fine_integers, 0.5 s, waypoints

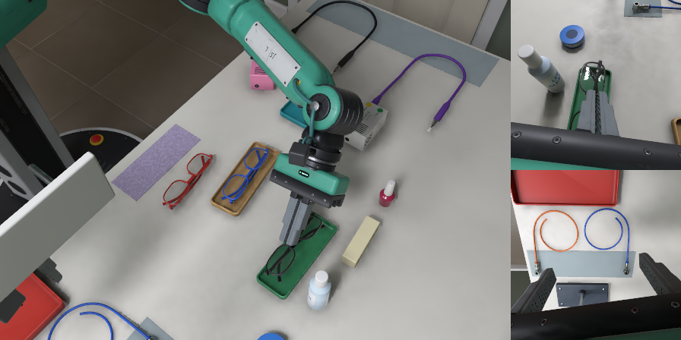R 557 -414 190, 0 0 -100, 0 100 0, 110. L 783 -115 64, 0 -72 -69, -96 18 -20, 3. Camera 917 -439 756, -29 49 -82, 89 45 -4
55704,-41383,18985,5,-31389,-25,11000,78276,-11500,6449,15263,-20062,8614,337

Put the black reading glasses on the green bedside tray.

55669,-41345,19023,5,-31401,-13,11000,78823,-11066,5572,15245,-20090,8620,451
